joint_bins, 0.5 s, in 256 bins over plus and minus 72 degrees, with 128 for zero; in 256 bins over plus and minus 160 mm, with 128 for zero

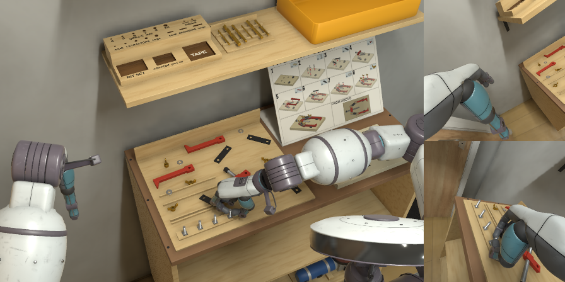R joints 122 37 -84 128 58 -65 51, 613 87 29, 7 7 -99, 69 72 10, 0, tips 24 44 133, 28 68 135, 8 54 89. L joints 143 80 -69 106 87 -93 26, 643 495 317, 0 0 -100, -100 0 0, 119, tips 22 14 152, 30 -130 154, 6 -130 154. Torso joints 282. Base. Camera -136 444 1195, 64 -26 -72, -40 -92 -2

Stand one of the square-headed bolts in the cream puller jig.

131 128 131 128 133 126 127 1 128 128 128 128 127 128 128 128 124 128 128 128 128 128 128 128 255 128 128 128 128 128 128 128 128 128 128 128 128 128
